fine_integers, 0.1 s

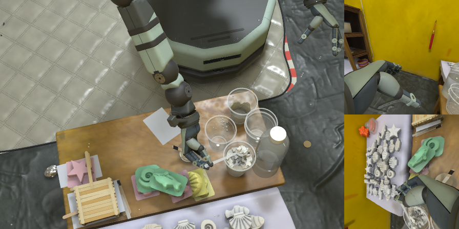R 726 -176 459, 84 53 -12, 15 -44 -88, 0, tips 12 34 104, 19 45 105, 4 43 105, -9 36 47. L 474 201 518, 64 -46 -62, -64 -76 -10, 81, tips 13 10 103, 18 -89 104, 3 -89 105, -11 -90 102. Camera 1129 -320 1617, -44 6 -90, 21 98 -3
72561,-17582,45904,-17508,4829,-10919,0,1217,3398,10405,1893,4452,10478,401,4303,10504,-859,3595,4695,47425,20087,51789,24672,-9658,12436,8060,1263,1028,10332,1775,-8898,10427,334,-8947,10526,-1057,-9013,10208

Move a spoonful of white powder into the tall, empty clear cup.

72713,-18441,45001,-16587,5641,-10091,0,1264,4695,9908,1785,3840,10177,450,3614,10126,-857,3598,4687,47431,20113,51781,24682,-9666,12446,8060,1263,1028,10332,1776,-8898,10428,334,-8946,10526,-1057,-9014,10208
